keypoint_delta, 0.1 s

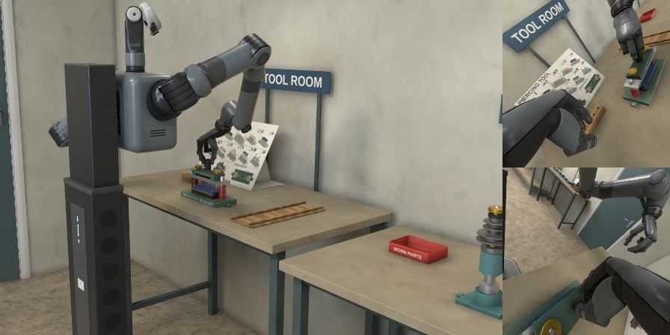R -166 434 2229, 0 100 0, -89 0 46, 17, tips 16 27 123, 25 59 125, 6 61 124, -13 40 64. L -371 377 2445, 0 100 0, -98 0 -21, 18, tips 17 -29 124, 25 -64 125, 6 -64 125, -13 -40 67. Base. Camera 1393, 0 20 98, 100 -1 0

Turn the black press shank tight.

R500499502480500499521500502t502513497i499490497m500494497r500500498 L500500500504500501496500500t500501500i500500500m500500500r500500500 B500500500
